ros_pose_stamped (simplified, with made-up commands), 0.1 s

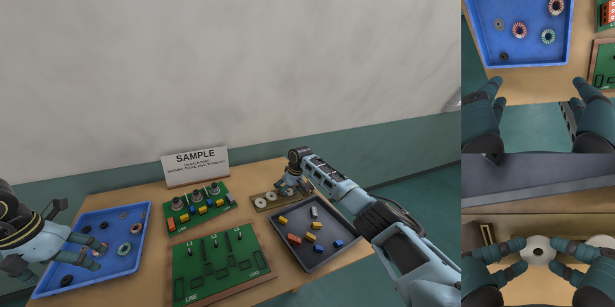R 563 -371 13, 0 0 -100, -11 99 0, 27, tips 19 -21 109, 19 22 109, -19 22 109, -19 -22 109. L 347 323 176, 0 0 -100, 0 -100 0, 104, tips 19 60 132, 19 -61 132, -19 -61 132, -19 61 132. Base. Camera 140 -16 587, 80 -15 -58, -19 -98 0
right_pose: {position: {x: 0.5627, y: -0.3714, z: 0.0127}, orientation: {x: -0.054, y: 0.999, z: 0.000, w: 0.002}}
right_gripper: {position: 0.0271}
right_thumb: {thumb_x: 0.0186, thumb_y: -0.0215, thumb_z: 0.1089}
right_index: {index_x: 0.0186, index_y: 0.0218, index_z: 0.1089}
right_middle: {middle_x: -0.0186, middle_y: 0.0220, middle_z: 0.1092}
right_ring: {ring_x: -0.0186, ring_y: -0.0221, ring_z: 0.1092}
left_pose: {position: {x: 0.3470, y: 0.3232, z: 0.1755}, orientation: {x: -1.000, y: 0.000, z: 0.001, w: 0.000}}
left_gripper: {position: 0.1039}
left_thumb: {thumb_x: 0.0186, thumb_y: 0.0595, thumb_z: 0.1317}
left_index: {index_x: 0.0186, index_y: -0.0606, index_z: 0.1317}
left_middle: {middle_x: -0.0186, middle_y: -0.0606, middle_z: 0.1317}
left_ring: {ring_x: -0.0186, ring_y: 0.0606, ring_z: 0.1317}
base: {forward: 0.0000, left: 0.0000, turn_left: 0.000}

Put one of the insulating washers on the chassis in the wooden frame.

right_pose: {position: {x: 0.5487, y: -0.3372, z: 0.0419}, orientation: {x: -0.054, y: 0.999, z: 0.000, w: 0.001}}
right_gripper: {position: 0.0121}
right_thumb: {thumb_x: 0.0186, thumb_y: -0.0176, thumb_z: 0.1069}
right_index: {index_x: 0.0186, index_y: 0.0149, index_z: 0.1049}
right_middle: {middle_x: -0.0186, middle_y: 0.0141, middle_z: 0.1052}
right_ring: {ring_x: -0.0186, ring_y: -0.0150, ring_z: 0.1051}
left_pose: {position: {x: 0.3468, y: 0.3233, z: 0.1756}, orientation: {x: -1.000, y: 0.000, z: 0.000, w: 0.000}}
left_gripper: {position: 0.0866}
left_thumb: {thumb_x: 0.0186, thumb_y: 0.0490, thumb_z: 0.1310}
left_index: {index_x: 0.0186, index_y: -0.0503, index_z: 0.1310}
left_middle: {middle_x: -0.0186, middle_y: -0.0503, middle_z: 0.1310}
left_ring: {ring_x: -0.0186, ring_y: 0.0504, ring_z: 0.1310}
base: {forward: 0.0000, left: 0.0001, turn_left: 0.000}
